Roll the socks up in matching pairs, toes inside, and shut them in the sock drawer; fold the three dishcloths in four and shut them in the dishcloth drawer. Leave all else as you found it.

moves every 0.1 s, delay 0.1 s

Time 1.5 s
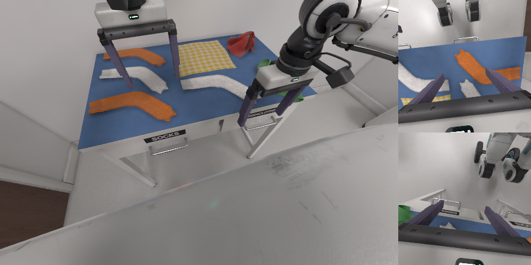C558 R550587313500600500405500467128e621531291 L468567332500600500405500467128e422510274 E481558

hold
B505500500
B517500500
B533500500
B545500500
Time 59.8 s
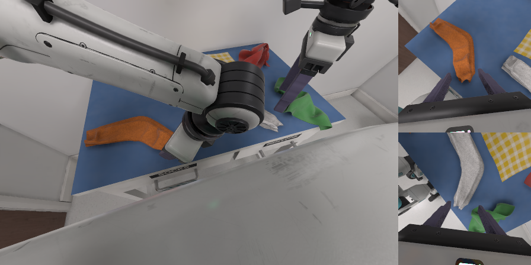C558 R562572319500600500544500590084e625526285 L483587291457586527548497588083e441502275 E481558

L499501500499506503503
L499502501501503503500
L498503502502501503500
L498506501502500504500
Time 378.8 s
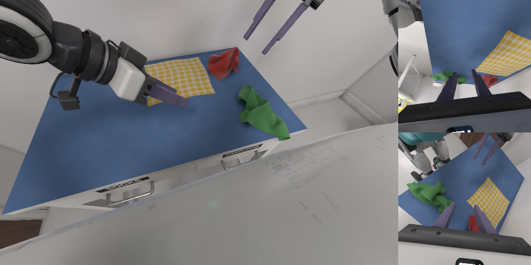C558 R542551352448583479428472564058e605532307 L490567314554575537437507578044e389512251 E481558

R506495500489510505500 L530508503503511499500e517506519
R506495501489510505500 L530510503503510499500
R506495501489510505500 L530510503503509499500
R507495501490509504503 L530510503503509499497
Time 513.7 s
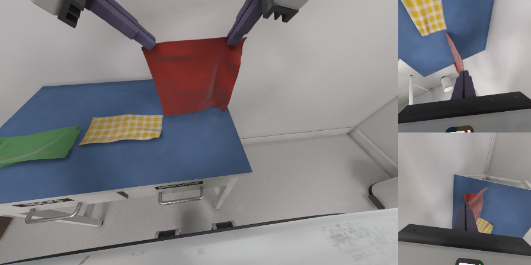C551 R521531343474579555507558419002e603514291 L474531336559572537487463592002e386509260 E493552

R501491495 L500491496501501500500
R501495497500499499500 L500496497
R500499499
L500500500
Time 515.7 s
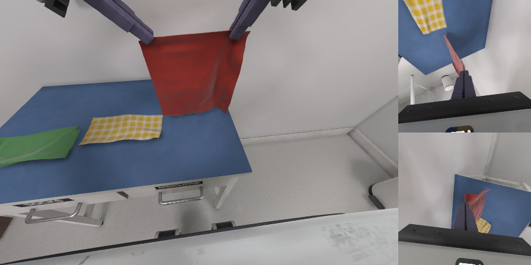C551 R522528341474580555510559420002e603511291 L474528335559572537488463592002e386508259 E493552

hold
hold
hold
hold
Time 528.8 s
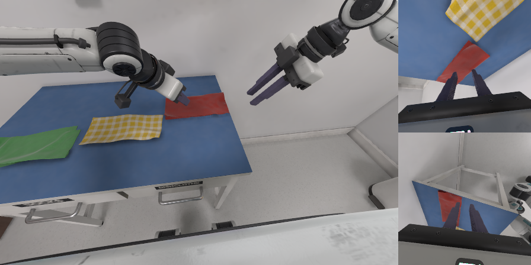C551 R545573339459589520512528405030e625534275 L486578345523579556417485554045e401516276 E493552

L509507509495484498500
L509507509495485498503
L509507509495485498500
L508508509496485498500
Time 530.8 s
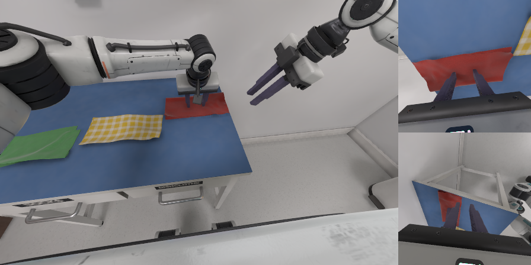C551 R545573339458589520512528405030e625534275 L498596359494591542401500486052e439525291 E493552

L500502500
L500502500
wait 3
L499503500500500500496
hold
L500503500499500500496
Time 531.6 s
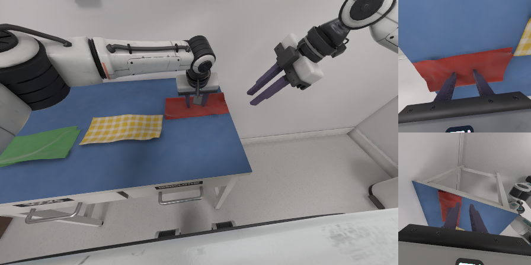C551 R545573339458589520512528405030e625534275 L498596359494590542401500486052e439525291 E493552

hold
hold
hold
hold
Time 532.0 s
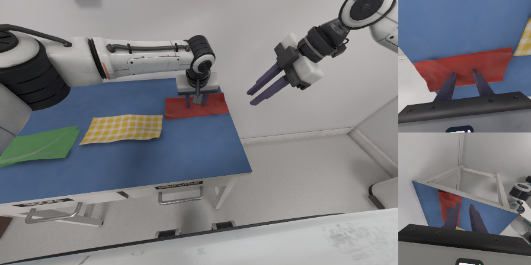C551 R545573339458589520512528405030e625534275 L498596359495591542401500486052e439525291 E493552

L499503500500500500497
hold
hold
L500503500500499501496
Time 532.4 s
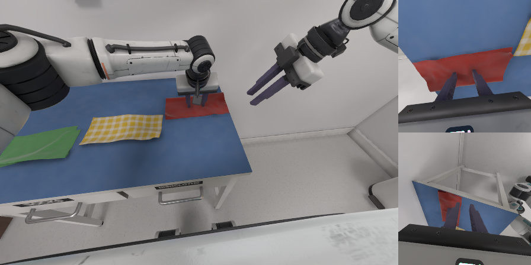C551 R545573339458589520512528405030e625534275 L498596359495591542401501486048e438525291 E493552

hold
L500503500499500500500
L499503500499500500503
L499503500500500500497
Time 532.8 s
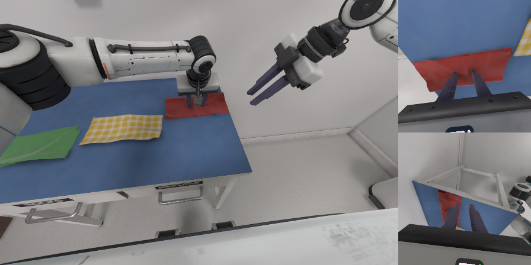C551 R545573339458589520512528405030e625534275 L498596359494591542401500486044e439525291 E493552

hold
hold
L500503500
L500503500499500500496
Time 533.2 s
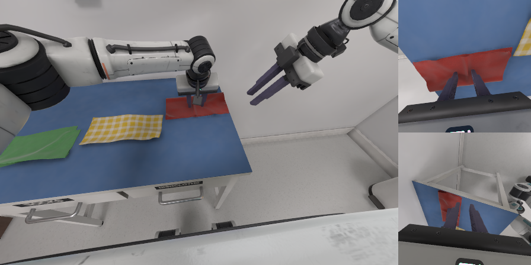C551 R545573339458589520512528405030e625534275 L498596359494590542401500486041e439525291 E493552

hold
L499503500500500500497
hold
L499503500499500500496
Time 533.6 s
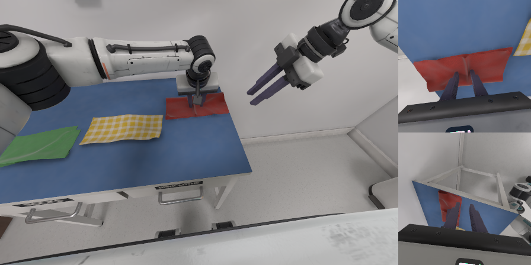C551 R545573339458589520512528405030e625534275 L498596359495590542401500486035e439525291 E493552

hold
hold
hold
L500503500500500501496
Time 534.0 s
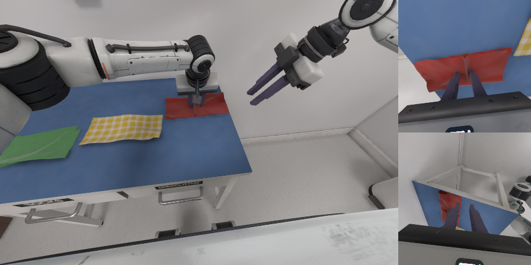C551 R545573339458589520512528405030e625534275 L498596359495591542401501486031e439525291 E493552

hold
L500503500500500500497
hold
hold
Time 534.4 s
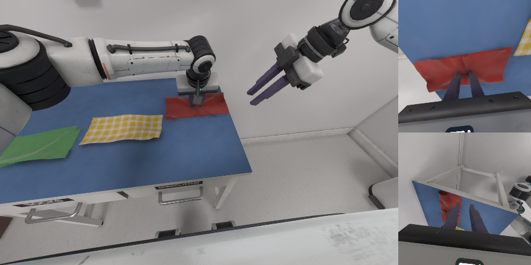C551 R545573339458589520512528405030e625534275 L498596359494590542401500486025e439525291 E493552

hold
L499503499499500500508
hold
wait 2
L500503500
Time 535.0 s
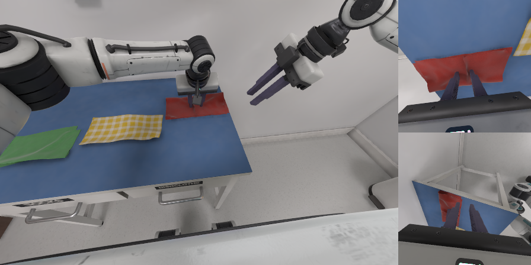C551 R545573339458589520512528405030e625534275 L498596359495591542401500486033e439525291 E493552

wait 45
L500503500500500500505
hold
hold
hold
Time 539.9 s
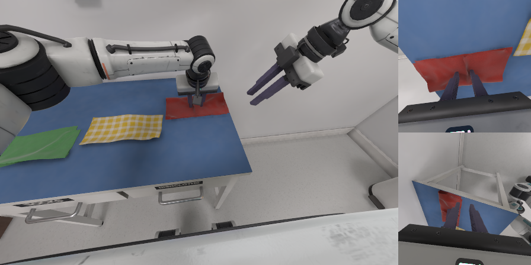C551 R545573339458589520512528405030e625534275 L498596359495590542401500486037e439525291 E493552

L500503499499500500506
hold
L500503500500500500505
hold
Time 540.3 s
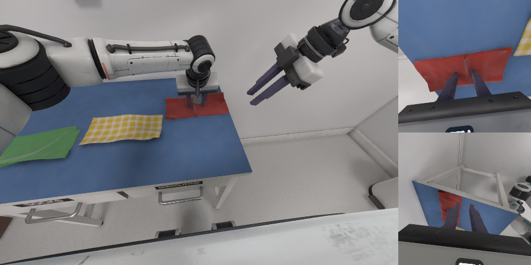C551 R545573339458589520512528405030e625534275 L498596359495591542401500486043e439525291 E493552

L499503500499500500506
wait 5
L499502499
L500500499
L500498499
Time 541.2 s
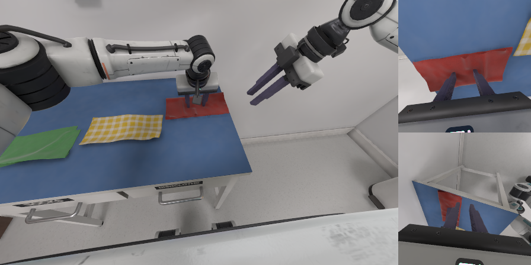C551 R545573339458589520512528405030e625534275 L498596359495591542401501486054e438525291 E493552

L500494498
L500490498500500500496
L496488496500500500497
L491488493500500500496e489487497
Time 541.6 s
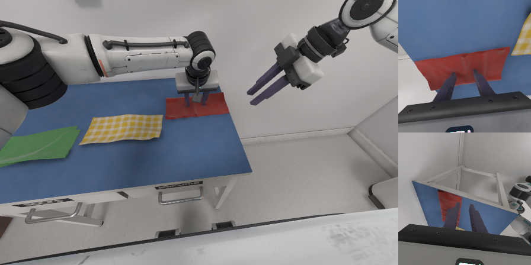C551 R545573339458589520512528405030e625534275 L498594358495591542401500486054e438524290 E493552

L484487489e482486496
L477485486
L472485484500500500496
L470486482
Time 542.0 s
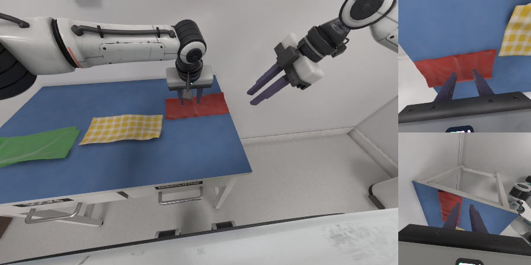C551 R545573339458589520512528405030e625534275 L492589354495591542401500486051e429519288 E493552

L469486482499499501496
L471487484
L476489487499500500497e477491488
L482493490
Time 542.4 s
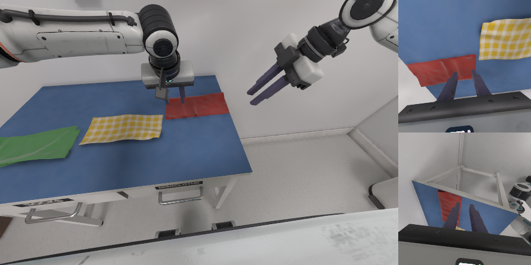C551 R545573339458589520512528405030e625534275 L479582347494590542401500486043e415515283 E493552

L490496494
R500500500
L500500500
hold
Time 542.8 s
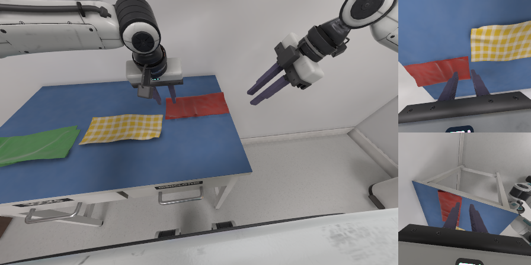C551 R545572339458589520512528405030e625534275 L472579343495591542401500486040e410513280 E493552

L499501500
R499502501500503501500 L491501498
R497503503499507501500 L482501495
R496504505498509501500 L474501493
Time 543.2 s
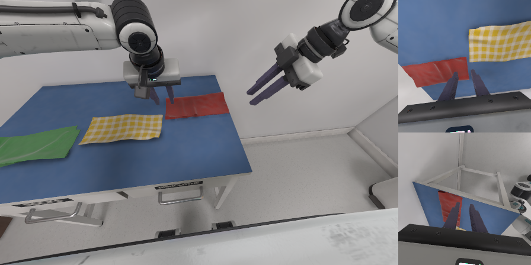C551 R544573339458588522509528404030e625534275 L470579342494591542401500486040e408513280 E493552

R496504506498510501500 L469502492500499499500
R496505506498511502500 L465502492
R495505506498512502500 L463502491500500499497e470502477
R495506507498514502500 L461503489500500499497
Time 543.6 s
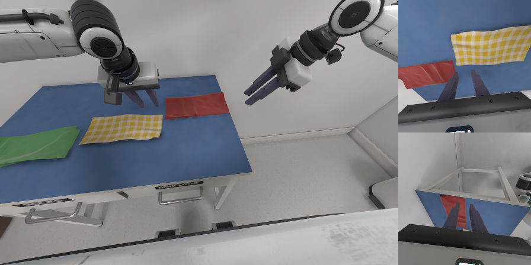C551 R543575342460588525493524403030e624535276 L455580339495591542401502485040e396515273 E493552

R494506508498515502500 L459503489
R494506508498515502500 L458503490
R494506508498515503503e495497505 L459503490500499500500
R494507508498516503500 L460503489
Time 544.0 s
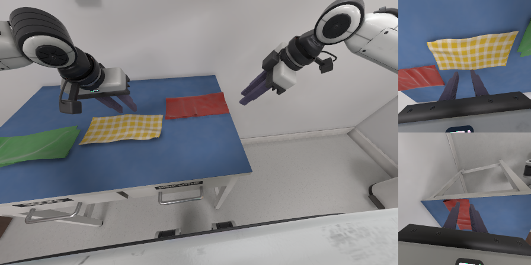C551 R540578345464588531470520407030e622535278 L437581334496590542401503485037e383518260 E493552

R494507509498516502500 L461503490
R494507509498517502500 L463504491499499499500e483506471
R494507509497517503500 L466504493
R493508509497517503500 L470504494
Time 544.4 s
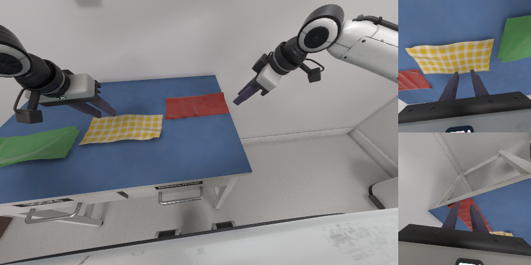C551 R537581349469588537446516417033e619535282 L420583329497591542401504484037e373522246 E493552

R493508509498517503500 L474506494
R494507509498517502500 L477508495
R494506509498517502500 L479511496
R493507509498516503500 L481515497
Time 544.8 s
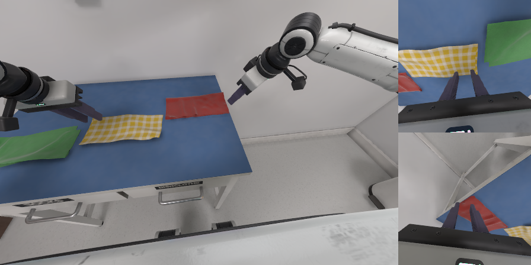C551 R534584353476588540426510434033e615536286 L409586327497591542401504484037e369526237 E493552

R494507508497516503500 L483517497
R495507508497516502500 L487515498
R494506508498515502500 L491513499
R494506507498514502500 L495509499
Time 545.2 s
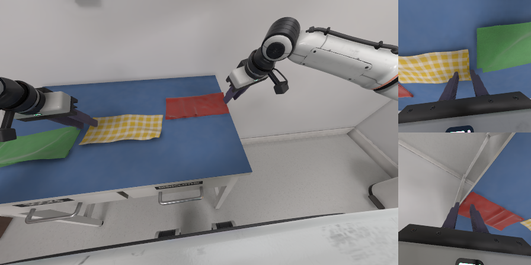C551 R531587357482589542411504454033e609536291 L402593326497591542401504484037e368529232 E493552

R495506507498513502500 L499506500
R495505507499512502500 L500505500
R496504506499511502503e489498507 L500504500
R496504505499510502500 L500503500
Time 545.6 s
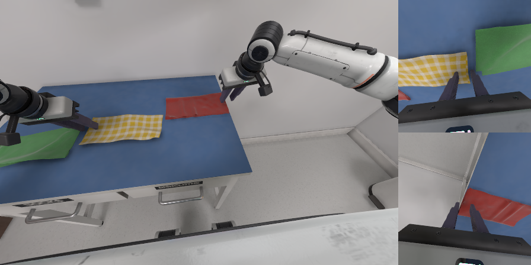C551 R529590360488590542404500473033e603537295 L401596326497591542401504484037e367530232 E493552

R497503505499508501500 L500503500
R497503504499507501500 L500502500
R498503503499506501500 L500502500
hold
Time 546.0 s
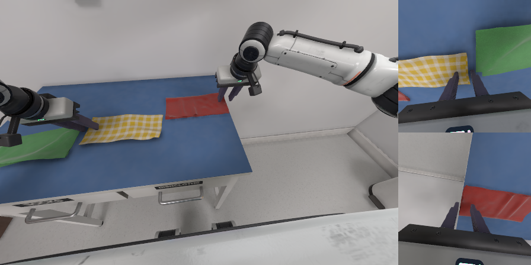C551 R528591362492590542401498485036e599537297 L401596326497591542401504484037e367530232 E493552

R500500501500501500500
hold
hold
L500502500500500500496
hold
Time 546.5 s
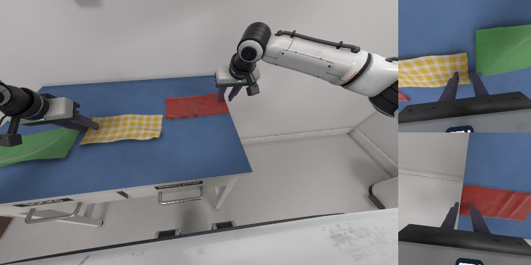C551 R527591362492591542401498487036e598537298 L401596326497591542401504484037e367530232 E493552

L501502500
hold
L500503500500500500496
hold
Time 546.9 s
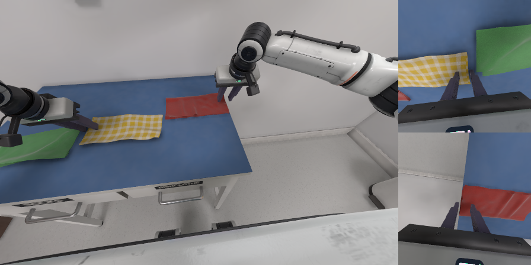C551 R527591362492591542401498487036e598537298 L402596326497590543401504484029e367530232 E493552

L500503500499500500496
L501503500
L501503500500500501496
hold
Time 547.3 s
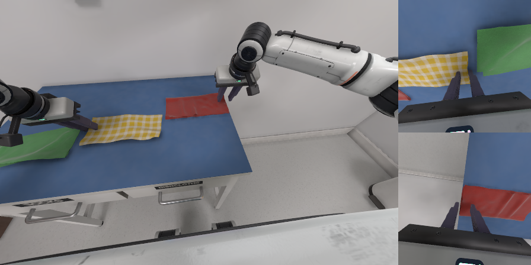C551 R527591362492591542401498487036e598537298 L402596326497591542401505484025e367530232 E493552

hold
L501503499
L501503499499500500497
L501503500
